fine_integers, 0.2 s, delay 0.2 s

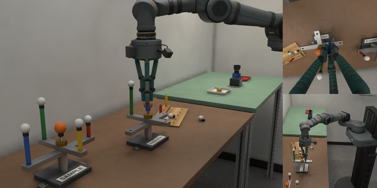R 625 174 991, -2 0 -100, -32 95 1, 11. Base. Camera 327 1143 1253, 30 -92 -24, -95 -31 0
62460,17402,99137,5003,-30862,-76,1120,0,0,0

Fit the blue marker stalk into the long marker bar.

66867,21682,96533,5160,-30926,-124,29,-7,3,0
